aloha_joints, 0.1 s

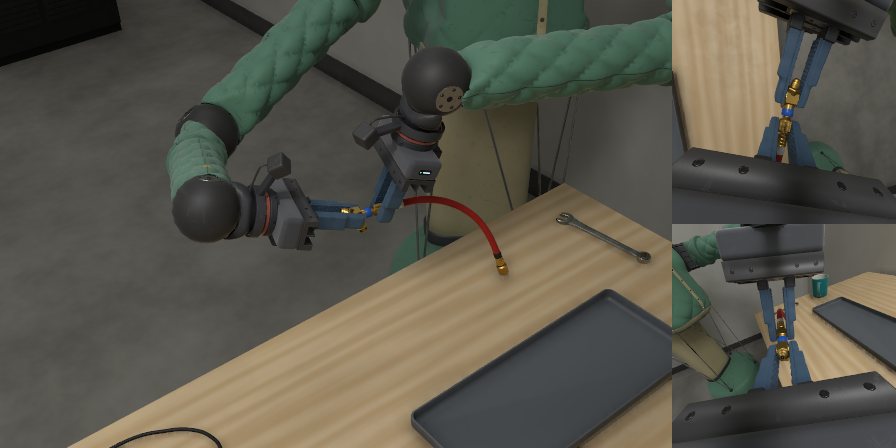R joints 49 47 -27 80 -50 101 -72, 806 -375 989, -26 91 -32, 96 28 1, 15. L joints 93 1 -86 74 -82 75 1, 793 -332 989, -3 -34 -94, -95 -28 13, 15. Torso joints 574. Camera 1721 -398 1663, -80 0 -60, 4 100 -5
[1.621, 0.013, -1.502, 1.297, -1.426, 1.315, 0.010, 0.14, 0.862, 0.817, -0.479, 1.403, -0.875, 1.757, -1.250, 0.14, 0.574]

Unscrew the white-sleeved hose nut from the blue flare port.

[1.534, -0.004, -1.401, 1.169, -1.216, 1.403, -0.050, 0.00, 0.863, 0.816, -0.480, 1.401, -0.874, 1.762, -1.251, 0.00, 0.574]
